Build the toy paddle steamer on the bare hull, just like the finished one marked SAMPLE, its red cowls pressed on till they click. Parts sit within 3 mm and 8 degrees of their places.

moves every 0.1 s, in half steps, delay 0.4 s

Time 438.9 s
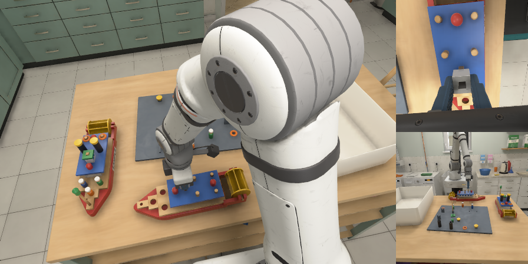C553 R482667332499600500520501402024e514531290

R500506500
R500500500
hold
hold
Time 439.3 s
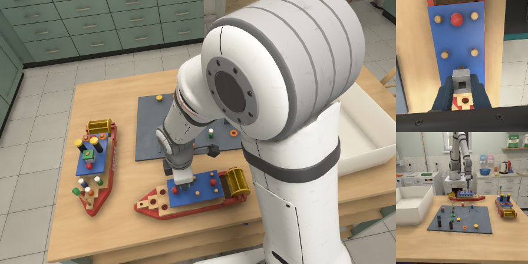C553 R482667332499600500520500402024e514532291

hold
hold
hold
hold
R498500501
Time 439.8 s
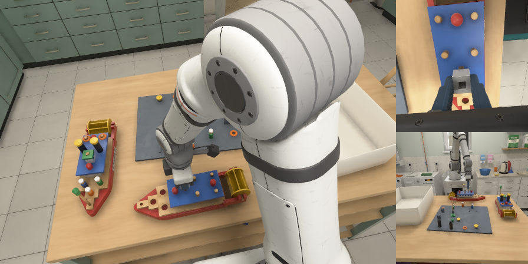C553 R482667332499600500520500402024e514532290

R498498501
R498498501498500501500
R500500500
R500504500
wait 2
R499500498
R502500499
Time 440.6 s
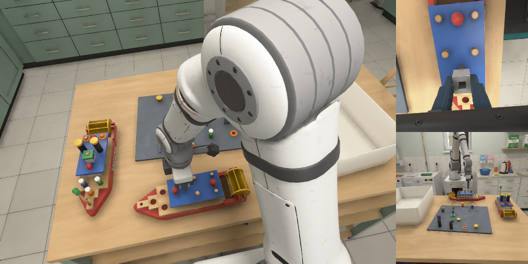C553 R482667332499600499520500402024e514532291

R503502500
R501502502
R497502503
hold
R499500498
